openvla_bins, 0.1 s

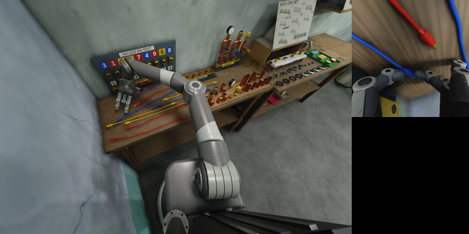R -354 -122 902, -33 60 73, -10 75 -65, 20, tips 0 -25 157, 30 108 171, 0 19 161, -30 101 174. Base. Camera 691, 0 -56 -83

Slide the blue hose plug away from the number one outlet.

140 124 131 126 126 125 8 128 128 128 128 128 128 128 128 128 128 127 128 128 128 128
